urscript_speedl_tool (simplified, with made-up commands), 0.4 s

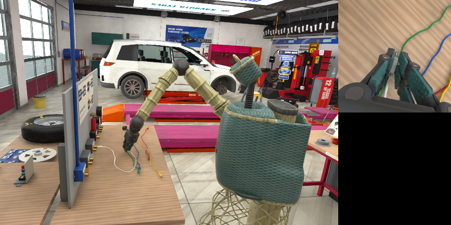R -250 672 1532, -32 88 35, 74 0 67, 12. Base. Camera 725, 2 26 97, 100 -6 0

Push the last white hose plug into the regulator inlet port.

speedl(in_tool([0.153, 0.025, -0.088, 0.31, 0.00, -0.59]), a=5)
rq_move(255)
set_base([0.000, 0.000, 0.000])
